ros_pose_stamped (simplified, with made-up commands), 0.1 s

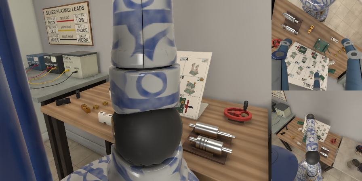R 373 203 343, 0 0 -100, 0 100 0, 142, tips 0 -82 147, 71 41 147, -71 41 147. Base. Camera -146 -132 383, 76 55 -33, 57 -82 -4
pose: {position: {x: 0.3728, y: 0.2032, z: 0.3429}, orientation: {x: 0.000, y: -1.000, z: 0.000, w: 0.001}}
gripper: {position: 0.1421}
thumb: {thumb_x: 0.0000, thumb_y: -0.0818, thumb_z: 0.1467}
index: {index_x: 0.0707, index_y: 0.0408, index_z: 0.1467}
middle: {middle_x: -0.0707, middle_y: 0.0408, middle_z: 0.1467}
base: {forward: 0.0000, left: 0.0000, turn_left: 0.000}

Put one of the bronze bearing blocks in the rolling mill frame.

pose: {position: {x: 0.3719, y: 0.2036, z: 0.3431}, orientation: {x: 0.000, y: -1.000, z: 0.000, w: 0.000}}
base: {forward: 0.0158, left: 0.0021, turn_left: 0.012}
